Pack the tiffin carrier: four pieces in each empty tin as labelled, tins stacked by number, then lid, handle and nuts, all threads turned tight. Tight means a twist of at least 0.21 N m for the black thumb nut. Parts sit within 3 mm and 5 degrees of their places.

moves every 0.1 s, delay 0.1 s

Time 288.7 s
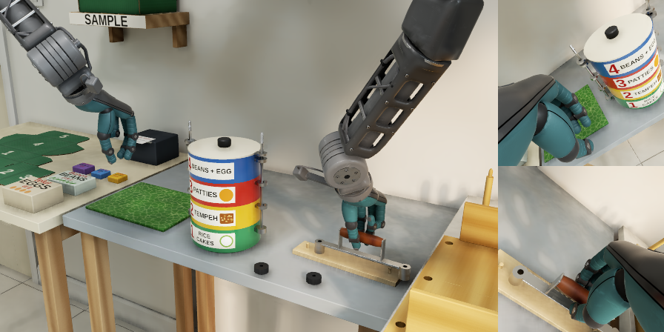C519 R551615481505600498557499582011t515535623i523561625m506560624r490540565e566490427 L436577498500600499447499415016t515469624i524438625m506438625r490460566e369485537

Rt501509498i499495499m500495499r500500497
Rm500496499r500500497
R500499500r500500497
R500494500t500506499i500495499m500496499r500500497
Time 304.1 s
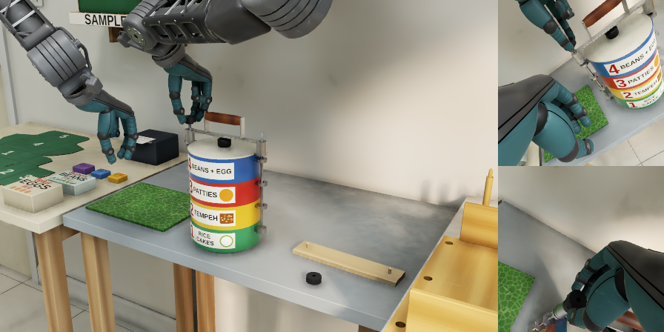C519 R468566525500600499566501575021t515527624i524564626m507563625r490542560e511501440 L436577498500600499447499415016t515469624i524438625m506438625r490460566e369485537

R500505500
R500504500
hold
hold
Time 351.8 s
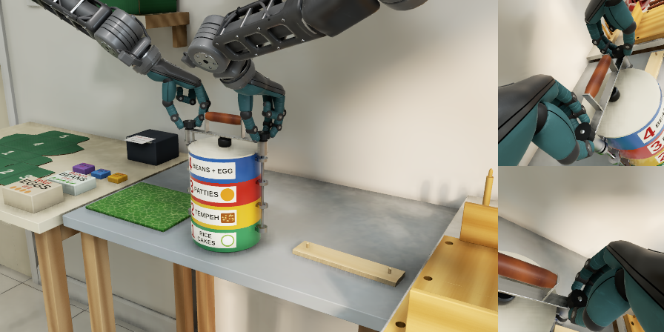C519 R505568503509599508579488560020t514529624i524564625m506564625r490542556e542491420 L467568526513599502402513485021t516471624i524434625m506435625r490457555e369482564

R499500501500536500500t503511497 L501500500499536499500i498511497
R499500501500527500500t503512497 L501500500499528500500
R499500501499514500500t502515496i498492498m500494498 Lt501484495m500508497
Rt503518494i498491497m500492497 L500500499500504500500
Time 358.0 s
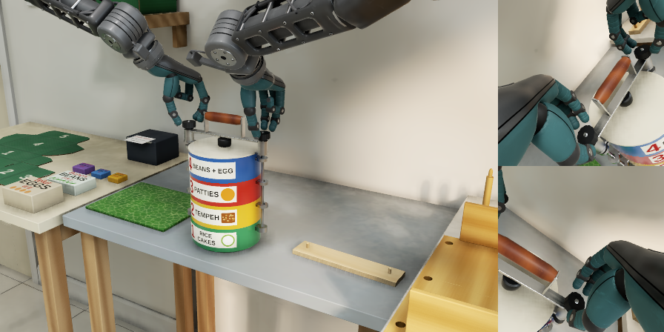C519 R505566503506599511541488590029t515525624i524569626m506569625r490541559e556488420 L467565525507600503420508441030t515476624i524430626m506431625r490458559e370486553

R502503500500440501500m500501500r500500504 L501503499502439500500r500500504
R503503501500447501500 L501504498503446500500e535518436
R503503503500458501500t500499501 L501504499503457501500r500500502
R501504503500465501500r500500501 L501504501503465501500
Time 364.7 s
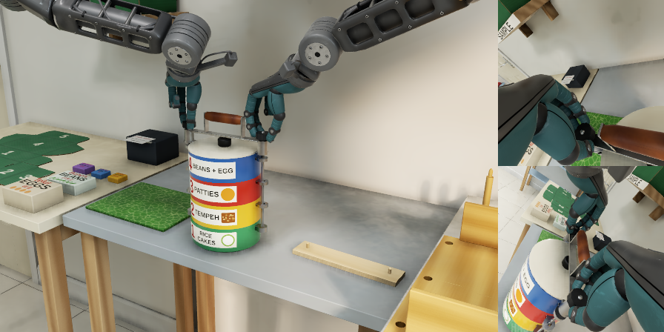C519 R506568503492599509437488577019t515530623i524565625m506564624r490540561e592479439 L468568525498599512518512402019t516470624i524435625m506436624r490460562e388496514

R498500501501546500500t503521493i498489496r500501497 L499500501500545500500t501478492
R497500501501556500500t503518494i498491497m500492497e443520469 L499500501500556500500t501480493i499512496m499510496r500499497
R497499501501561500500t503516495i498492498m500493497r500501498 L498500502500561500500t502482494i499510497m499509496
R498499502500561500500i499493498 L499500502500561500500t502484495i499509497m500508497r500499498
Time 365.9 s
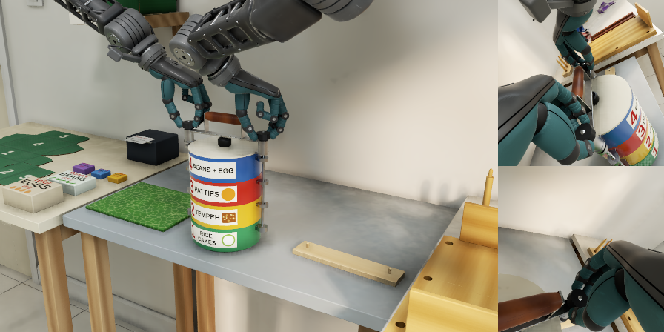C519 R505568504512599503596487524021t514529624i524564625m506565625r490543556e523495425 L467568525513599496404514525020t516471624i523435625m506436625r490456556e373478579

R500500500t504512497i499494498
Rt503513497i499493498m500493498
R500500500500498500500t501507498i499496499m500497499 L500500500500498500500t500494498i500504499m500503499
R500500500500495500500t499500500i499500500m500501500 L500500500500495500500t500500499i500501500m500501500
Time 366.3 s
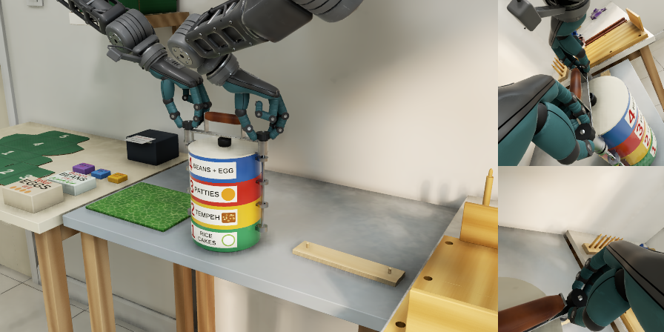C519 R505568504512599502597488521021t515529624i524565625m506565625r490543556e522495426 L467568525514599496405514528020t516470624i523435625m506436625r490456556e373477580

R500498500500485500500t500498500i500502500m500503500 L500499499499485501500t500502500i500498500m500498500e495503487
R500496500500470500500t500496500i500504500m500504500 L501497499499471503500t500504500i499496500m500496500
R501495499500459500500e558494489 L501495499500459503500i499496500e492512463
R502495498500451500500m500502500r500500501e572490492 L501494498500451503500i500498500
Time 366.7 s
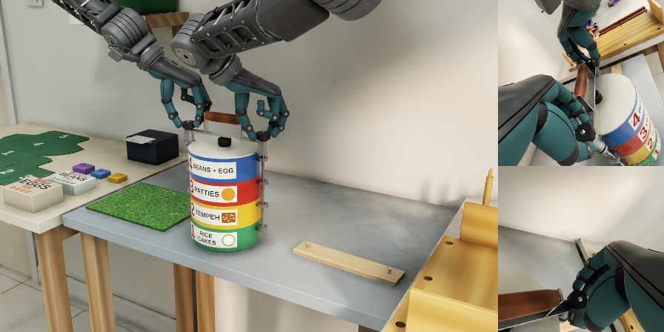C519 R505568504512599505590488542026t514526624i524567625m506568625r490543556e530494423 L467567526512599498401512507025t516473624i524432626m506433625r490456556e371479574

R502496499500445500500i500501500r500499505e580484498 L502495499500444503500m500498500r500502504
R502497499500441500500e582479506 L502497498500441502500t500501501r500503506
R502499499500440501500r500499505 L502499498500440501500r500503507
R503501500500440501500r500499505 L501501499501440500500r500501505
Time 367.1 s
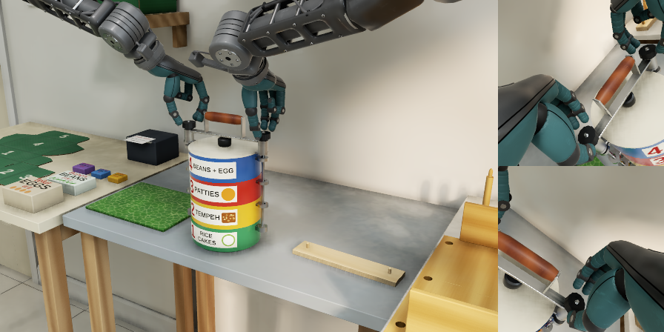C519 R505566504505599511537488592030t514524624i524570625m506570625r490542560e561488422 L467565525507600504423507437030t516475624i524430626m506430625r490458559e371487552

R503503500500441501500r500499505 L501503499502440500500m501500500r500500504
R502503501500449501500r500499503 L501504498503448500500t499501500e535517439
R502503502500459501500r500499502 L502504499503458501500r500500502e533513453
R500504502500465501500t501499500 L501505500503465501500e531510462
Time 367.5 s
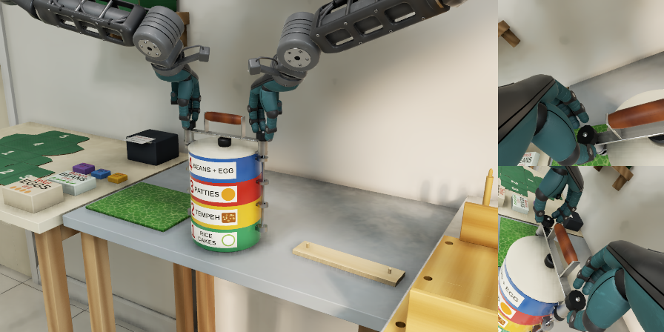C519 R506567503495599511458488590031t514524624i524570625m506570625r490541565e586480432 L468566525502600509494509401031t515476625i524430626m506430625r490460565e382495525

R501504502500471501500e525497533 L501504499502471501500e528506469
R501503502499483501500e513498520 L501502499501483501500
R499501501499494501500
hold
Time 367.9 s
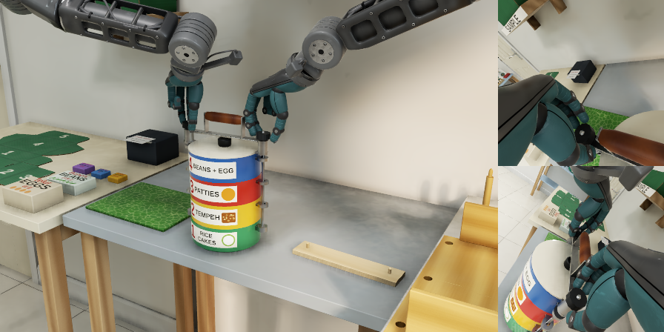C519 R507568504491599508427488567031t515523624i524570625m506570625r490540566e596478444 L468568525496599511533512406032t515477625i524430626m507430625r490460566e392498512

L500500500500500500500
Rt500504500i500495500m500495500 Lt500494500i500506500m500505500
R500500500
Rt500504500i500495500m500495500 Lt500494500i500505500m500505500
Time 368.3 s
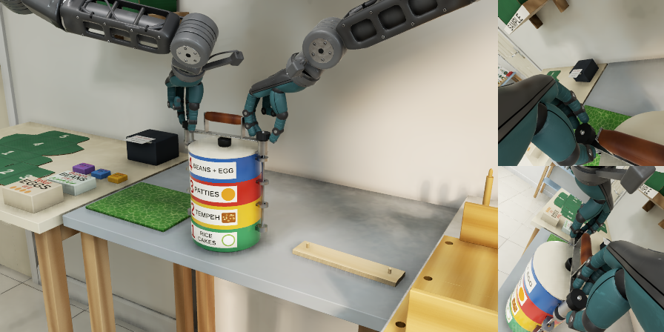C519 R506568504490599508426487566030t515524624i524569625m506569625r490540566e596478444 L468568525496599511534512407029t515476625i524431626m507431625r490460566e393498512

Rt500503500i500499500 Lt501494498i500503499m500502499r500500499
Rt500508498i499495498m500495498r500500499 Lt501488496i499506498m499504498r500500497
Rt502522493i498488496m499489495r500500497 Lt501486496i499506498m499505498
R500500500500504500500t503531488i498484495m499485493 L500500500500504500500i499507498m500505498r500500497
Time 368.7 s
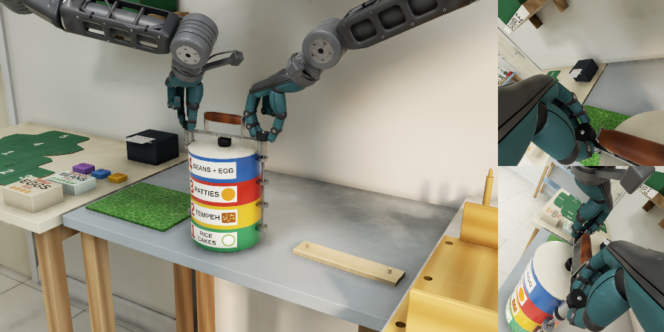C519 R506568504490599508426487566022t515528624i524565625m507565625r490540566e596478444 L468568525496599511534512407021t515471624i524435625m506435625r490460564e393498512

R499500499500515500500t503528489m499486494r500500497e488503483 L500500500500516500500t502484495i499508497m500507497r500500497
R498500499500527500500t503524492i498485496m500488496r500500497e478504471 L499500500500527500500m500506497
R498499500501532500500t504519494i498488496m500490496r500500497 L498500500500532500500t501488497i499507498m500506498r500500497
R498500500501539500500i498489497r500500497 L498500501500538499500t501487496i499508498
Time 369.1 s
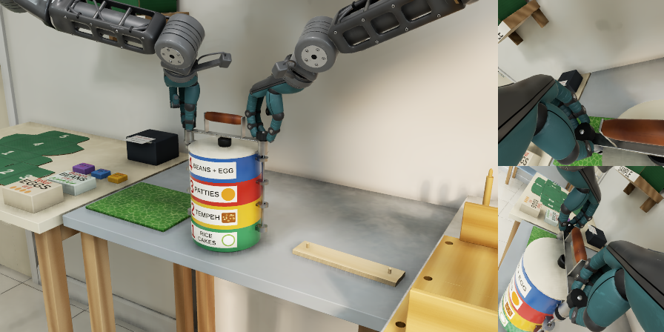C519 R506568504493599510445488583019t513529624i524564625m506563625r490540561e591479438 L468568525499599512508512401020t515470624i524435625m506435625r490460561e388497518

R498500500500549500500t504516495i498491497m500493497r500501497e449514465 L499500501500548499500t501485496m500507498r500499497
R497500500500557500500t503511497i499494498m500495498r500501497 L498500501500556500500t501486496
R497500501501560500500t504509498i499495498m500496498 L498500502500560500500m500506498r500499498e474478574
R497500501501562499500t504509498i499496499r500501498 L499500502500561499500r500499498
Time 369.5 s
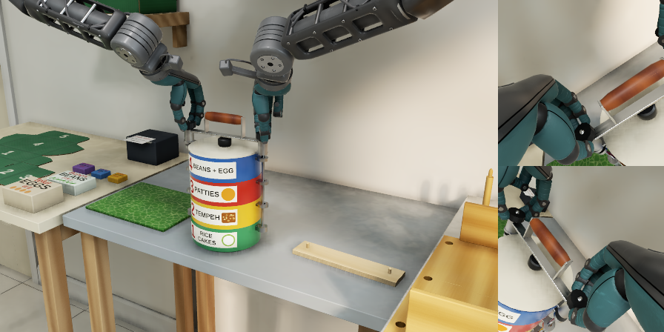C519 R506568504501599512512488599021t514528624i524564625m507564625r490541558e572484424 L467568525507599510442512420020t515471624i524435625m506436625r490459557e375493539

R498500502500562499500t504512497i499494499m499494498e414520494 L499500502500561499500t501484496i498509498m500507498
R498500501500558499500t504517495i499492498m499492497r500501499 L499500501500557500500t501483495m500507497r500499499
R498500502500550499500t505519495i498491497m500491497r500501499 L500500502499548500500
R498500501500543499500m500492497 L500500501499541500500t501486496
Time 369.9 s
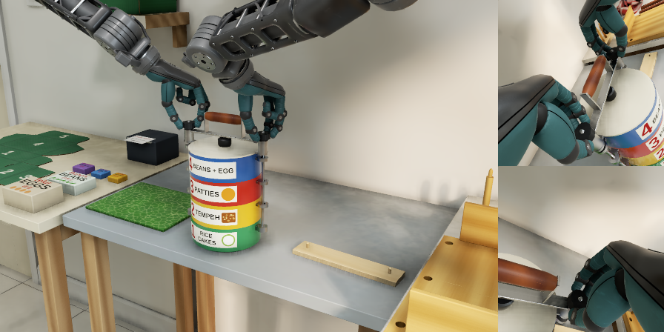C519 R505568504510599507581488557020t514528624i524563625m506563625r490542556e539491420 L467568525513599502401513490020t515470624i524435626m506435625r490457556e370482566

R499500502500535500500t505517495 L500500501499534499500t501488497i499509498m500506498
R499500501500520500500t504516496 L500500501499520499500t500489497i499508498
R499500501500507500500t504515496i499492498m500493497 L500500500
Rt504514496 Lt499491498i499506498m500504498
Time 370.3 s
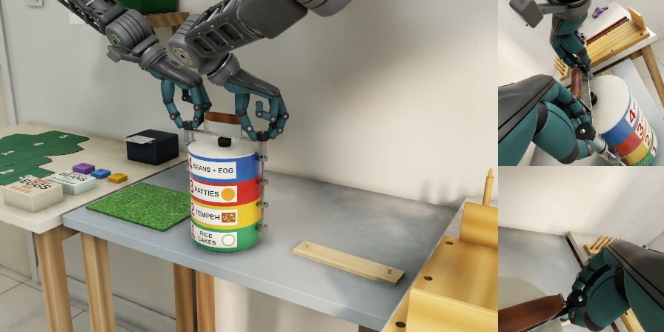C519 R505568504512599502597487522020t514529624i523564625m506564625r490543555e520493424 L467568526514599496405514528020t516470624i524434626m507435625r490457556e374477580

Li499507498
R499500501500499500500t503509498i499495499m500495499 Lt499494499i499505499m500503499
R499500501500497500500t501502500i500499500m500499500 L500500500500497501500t500498500i500501500m500501500
R500499501500489500500t500498500i500501500m500501500 L500499499500489501500t500501500i500498500m500499500
R500497500500473500500t500497500i500503500m500503500e538498490 L500497498500474501500t500503500i500496500m500496500e490506474
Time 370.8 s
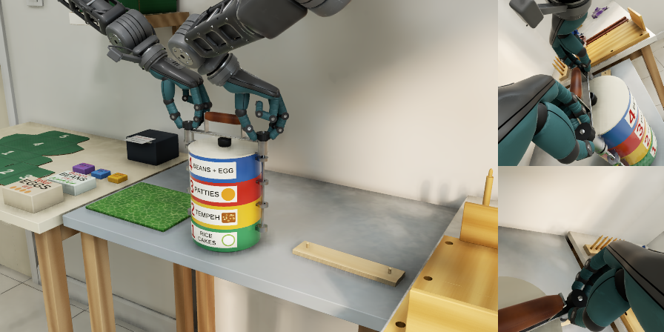C519 R505568504512599502596487523022t514528624i524565626m506565626r490543555e520493424 L467568526513599496404514526021t515471625i524434626m507435625r490457556e374478580

R500495499501458499500t500496500i500504500m500504500 L500495498500461502500t500504500i500495500m500495500
R502494498501448499500 L502494499500451502500
R502495498500443500500t500499500i500502500r500499502 L502495499500446502500m500499500r500501502
R503499499498441501500t501500500m500501499r500499505 L502498499500444502500i500500499r500501505e507527441
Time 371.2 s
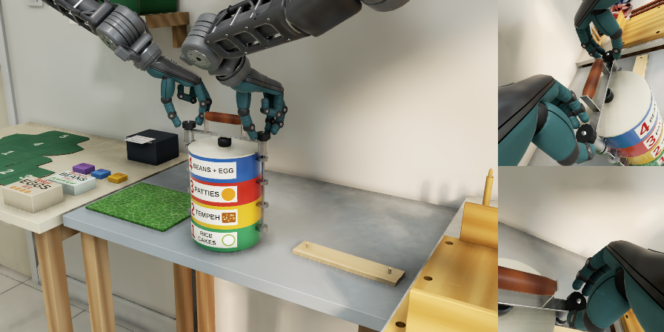C519 R505567504510599509572486568030t514524624i524569626m506569626r490543555e541491419 L467566525510599501403510478030t515475625i524429626m507430625r490457556e370481566

R503502500497441501500r500497506 L502501500499443502500t500501500r500502507
R503504501495443501500i500501500m500501500r500498506e572484525 L502504500499445502500i500501500r500502506
R501505501494445501500r500499505e563488533 L501506500498448502500r500501505
R502504502495458500500r500500504e545492530 L501505500499461502500
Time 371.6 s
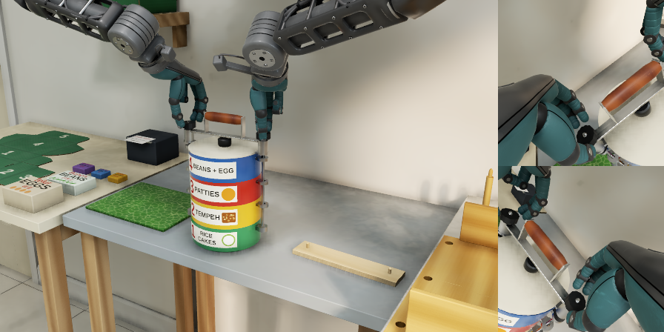C519 R506567504501600509497491600031t515524624i524570626m506570625r490540562e572484424 L468567525505600505448506415031t515476625i524429625m507430625r490460563e374492541

R501502502498479500500 L500502500500480501500r500500502
R499500500499494501500
hold
L501501501500500500500
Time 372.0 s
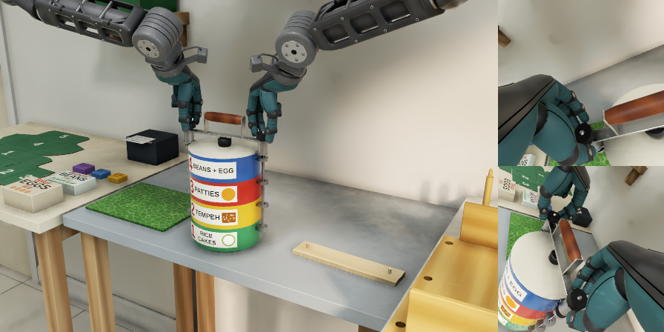C519 R506568504498600504461495592031t515524624i524570626m506570625r490540566e584482432 L468568525502600505481505402031t515476625i524430626m507430625r490460566e380495529

hold
Rt500504500i500494500m500495500 L500500500t500494500i500506500m500505500
hold
Rt500504500i500493499m500494499 Lt500494500i500506500m500505500
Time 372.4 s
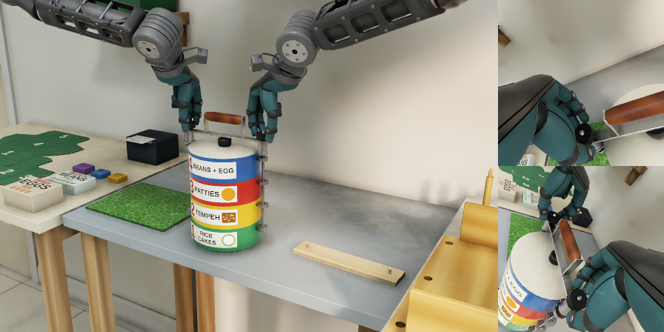C519 R506568504498600504461495592029t515525624i524569626m506569626r490540566e584482432 L468568525502600505481505402029t515475625i524431626m507431625r490460566e380495529

Rt500504500i500498499 Lt500493498i499503499m500503499
Rt500506499i499495499m500497499 Lt502480493i498509496m499508496r500499498
Rt502521493i498488496m500491496r500501498 Lt503470488i498514495m499513494r500500497
Rt504533486i497481493m499484493r500500497 Lt503474490m499511495r500500497
Ri497480493m499484493r500500497 Lt503472489i498515495m500512495r500500497
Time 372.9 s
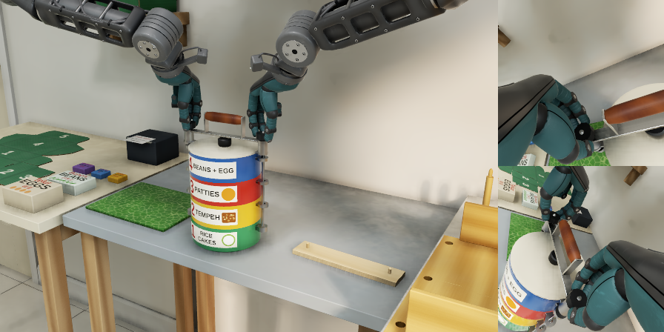C519 R506568504498600504461495592021t515529624i524565626m506565625r490540565e584482432 L468568525502600505481505402019t515470624i524435625m506435625r490459564e380495529

Rr500500497 L500499501500512500500t503473489r500500497
R499500500t503523491i497484495m500489495r500500497 L500500501500534500500t503474490i497513496r500500497
Rt503517494i497487496m500492497r500500497 L500500502500551500500t502476491m499511496r500499497e478485560
Rt503515496i497488497m500493498r500501497 L500500502500556500500t502477491i498512496m499510496r500499497
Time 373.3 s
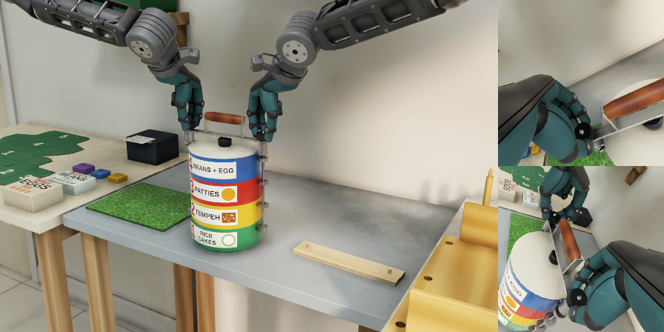C519 R506568504498600504461495592019t514530624i525564625m505563625r490540561e584482432 L468568525503600504452505412019t516469624i524435625m506435625r490460560e374492543

R500500500t503517495r500501497 L500500501500557500500t501478492m500509496
Rt503516496i498490497 L500500501500557500500t500479492i499512496m500508497r500499498
Rt503515496i498491497m501494498r500501498 L500499501499542499500i498511497
Rt503513496m501495498 L500499500499515499500t499479493m500507497r500499499e501493518
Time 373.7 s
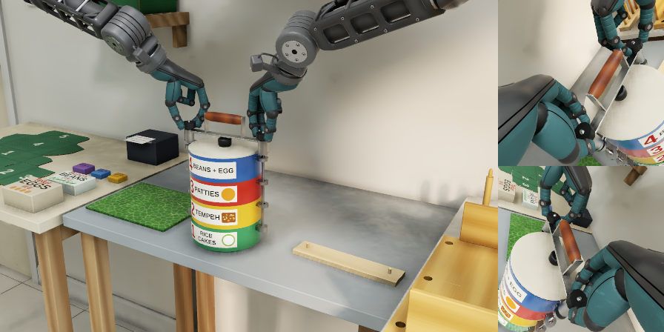C519 R506568504498600504461495592020t514528624i524564626m505563625r490541557e584482432 L467568525504600502406505465019t517470624i524435625m506436624r490458557e371485561

R500501499500512500500t502512497i499493498m500496499r500501499 L501500499499497499500t497479492i498512496m500508497r500499499
R499501499500534500500r500501499 L501500499
R498501499500551500500t502515496i498491498m500495498e445514471
R499500500500559500500t504517495i498490497m500493497 Lt498476491i498513496
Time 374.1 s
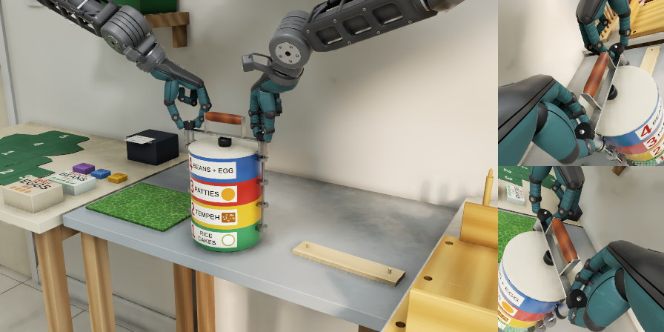C519 R506568504498600504480495598020t513528624i524564626m506563625r490542556e578483427 L468568526506600501403506475019t517470624i523435625m505436625r490457556e371483565

R499500501500561499500t506519495i498490497 Lm501509496
R499501501500561499500m500492497e420517491 Lt498475491
R499500500500550499500
R500500500500528499500t507518495
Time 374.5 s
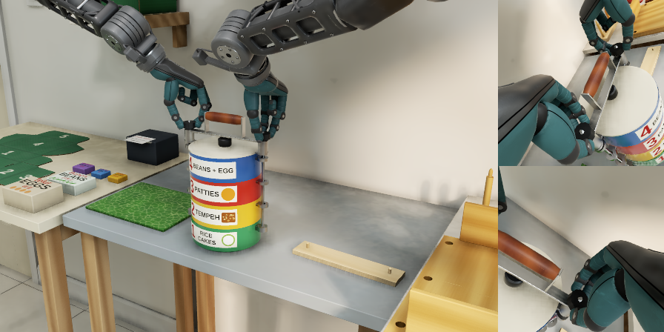C519 R505568504502600503560496580020t512529624i524563625m506564625r490543555e548490420 L467568526506600500403506475019t516470624i523435625m506436625r490457556e371483565

Rt508516495i498492497
Rt509515496m499492497 Lt498477491
Ri498492498
R500500500500499500500t505508498i499496499m500496498 L500499499500501500500t498487496i499507498m500505498
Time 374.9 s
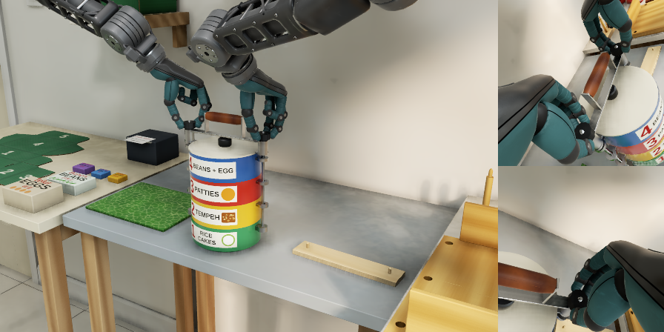C519 R505568504504600503577495563020t512529624i524563625m507564625r490543555e539491420 L468568526506600500403506474019t516470624i523435625m506436625r490457556e371483565

R501500500500497500500t500501500i500499500m501500500 L500499500500504500500t500499500i500501500m500501500
R501499500501486500500t499498500i500502500m501502500 L500500500500506500500t500502500i500498500m500498500
R500496500502466499500t499497500i500504500m500504500 L500500500500506500500t500504500i500496500m500496500
R501495499503450498500t501496500i500507500m500505500r500499502 L501500499500505500500i500496500m500496500
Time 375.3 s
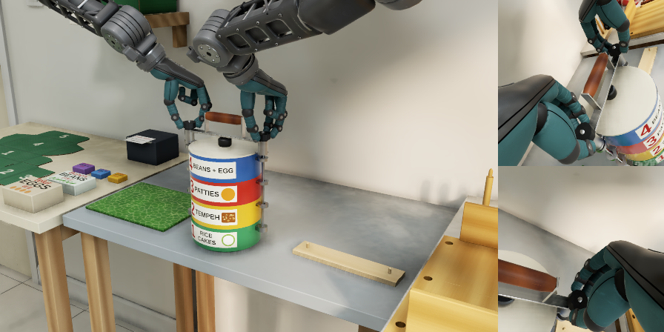C519 R505568504504600503572495570023t512527624i525564626m507566626r490543555e542491420 L467568526506600500402506479022t517471624i523433626m506435625r490457556e371483566

R502496499502443499500t502496500r500499505e576482512 L501500500500505500500i500498500
R502500499500442500500t502499500i499503500r500499506e574482521 L500500501500504500500t499502500r500501502
R502504500497442500500t502500500i499500500m499500500r500499506 Lt499502500r500502506
R501505500497453500500r500499505 Lt499502500r500503507
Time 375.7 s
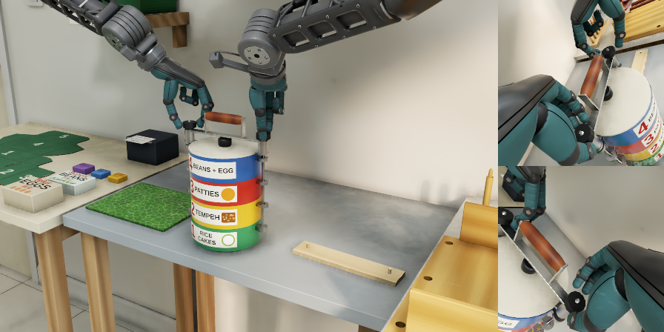C519 R506567504500600507494493600033t514523624i524571626m507570626r490542561e577483427 L468568526506600500401506486029t516475624i523430625m506431625r490458557e371482568

R500502501498474501500r500499504 Lm500499500r500502506
Lt499501500r500500504
R499500500 Lr500500503
hold
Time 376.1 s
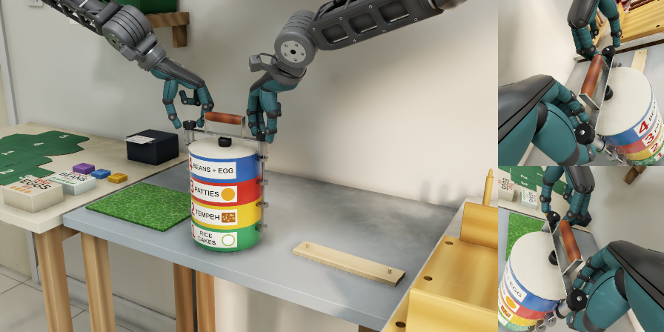C519 R506568504498600504462495592032t515523624i524570626m506570626r490540566e583482431 L468568526506600500401506486031t516476624i523430625m506430625r490460564e371482568

Rt500505500i500494500m500494500 Lt500496500i500505500m500504500
hold
Rt500505500i500494500m500494500 Lt500496500i500505500m500504500
Rt501500500i500498499m500499499 Lt500496500i500501500m500504500
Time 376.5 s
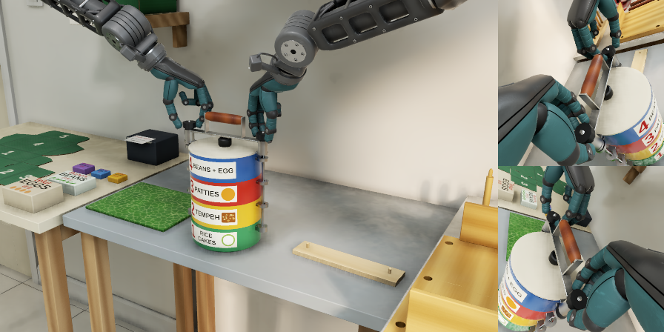C519 R506568504498600504462496592024t515526624i524566626m506566626r490540566e583482431 L468568526506600500401506486025t515474624i523433626m506433625r490460566e371482568

Rt501513497i499492498m500494497r500500499 Lt500496499i500503499m500502499
Rt503527490i498486495m500487494r500500497 Lt501481495i499511497m500508497r500499498
Rt504534486i497482494m499484493 Lt503468487i498518494m499515493r500500497
Rt504529488i497484494m499486494r500500497 Lt504464484i497520493m499517493r500500497
R499500500500508500500t503521493i498487496m500491496r500500497 Li497520493r500500497
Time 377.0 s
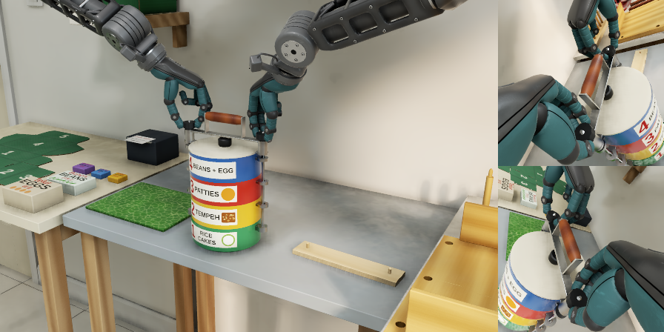C519 R506568504498600504462496592019t514530624i524564625m505563625r490540563e583482431 L468568526506600500401506486019t516470624i524436625m505436624r490460563e371482568

R499500500500525500500t503517494i499489496m501493497e475506484 Lt503468486i497519493r500500497
R498500500500539500500t504519494m500492497r500500497 Lt502471488i497517494m500513494r500500497
R499500500501544500500 Lt501475490i497515495m500511495r500499497
R500500500501545499500t507521493m499489496r500501497e447513481 Lt501478492i498513496m500510496r500499497
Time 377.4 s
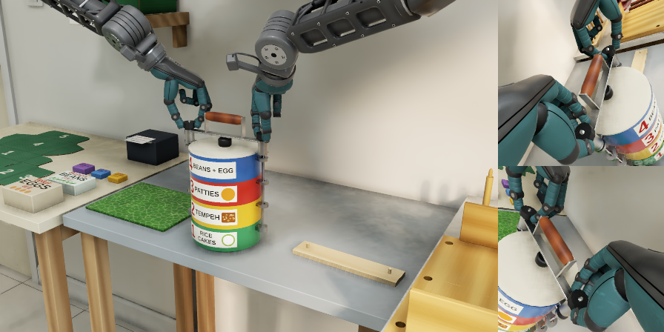C519 R505568504499600504499496600019t511529623i525562625m506564625r490540559e574484426 L468568526506600500401506485019t516470624i524436625m505436625r490460560e371482568

R500500500500546499500t509521493 Lt501481494i498512497m500508497
R500500501500546500500t509520494i497490497r500501498 Lt500482494r500499498
R500500500500545500500r500501499 Lt500483495i498511497m501507498
R500499500500537499500 Lt500484495r500499499
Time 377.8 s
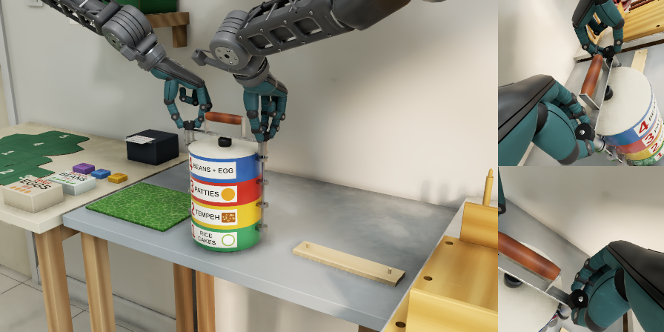C519 R505568504502600504560496580019t510529623i524562625m506564625r490542557e551489419 L468568526506600500401506486019t516471624i523435626m505436625r490458557e371482568

R500500500500520499500t511520494m500490496r499501499 Lr500499499
Lt500484495
Rt512519494i498492498
Rm499490496
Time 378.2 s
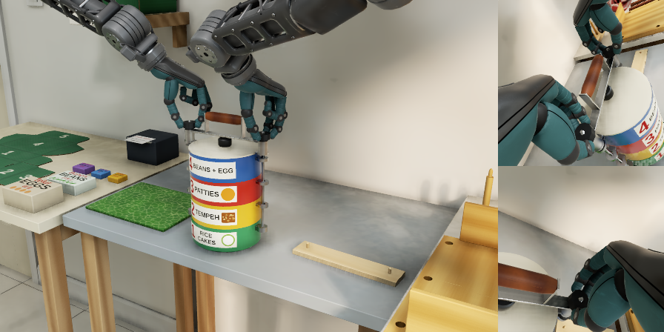C519 R505568504504600503578495563019t511529623i524562625m507564625r489543556e538491419 L468568526506600500401506486020t516471624i524435626m506436625r490457555e371482568

R500500499500499500500t507511498i499495499m499494498 Lt500491498i499506499m500504499
R500500500500497500500t500501500i500499500m500499500 L500500500500501501500t500499500i500501500m500501500
R501498499500486500500t499498500i500502500m500502500e522498500 Lt500502500i500498500m500498500
R501496499502466499500t500496500i500504500m500504500 Lt500503500i500496500m500496500
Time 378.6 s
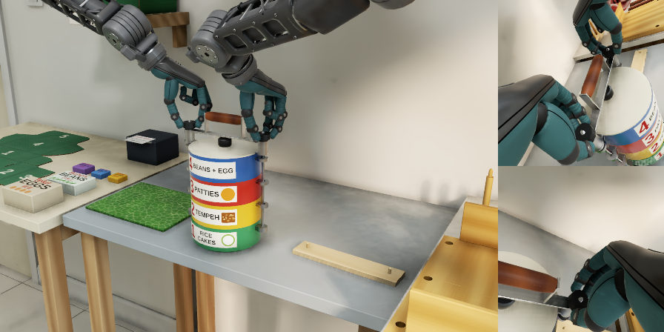C519 R505568504504600503575495566021t510528624i525563625m506565626r489543556e539491419 L468568526506600500401506486022t516472624i524435626m506435626r490457555e371482568

R501495499503450498500t500496499i500504499m500504499 Lt500505499i500494499m500495499r500501502
R501496499502443499500t500497500 Lt499504500i500496499m500495499r500501505
R501500500499442500500t502499500i499503500m500502500r500499503e574482520 Lt499502500i500498499m500498500r500501506
R501504500497442500500t503500501r501498506 Li500501500r500501505
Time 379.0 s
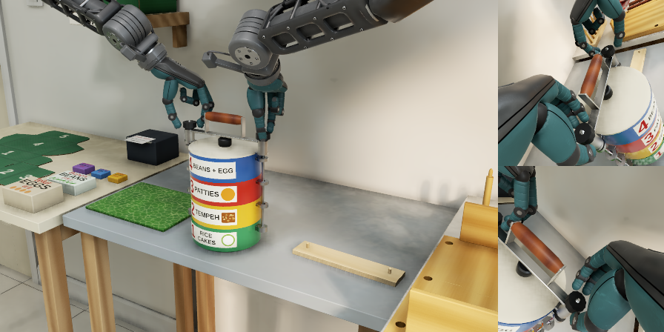C519 R506567504502600508515492599030t511524624i525567625m506569625r489543556e562486420 L468568526505600500401505486032t515477624i524429625m506429625r490458559e371482568

R501504501497452500500t503500501i499502501r501498508 Lr500501505
R501502501499474501500 Lm500501500r500501504
Rt502500500i500501500r500500504 Lr500501503
R499500499499499501500
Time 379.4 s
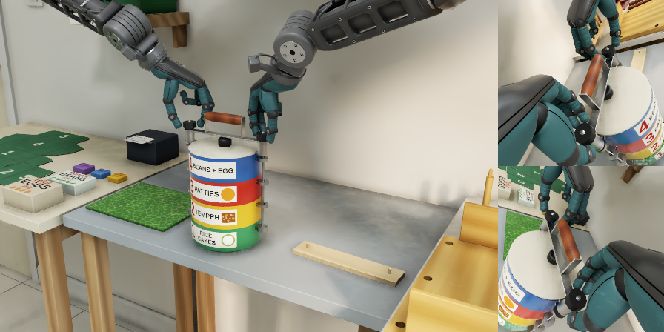C519 R506568504498600505463495593031t514523625i524570626m506570625r490540564e582482430 L468568526505600500401505486032t515477624i524430625m506430625r490459565e371482568

hold
Rr500500501
hold
hold
L500500500500497500500
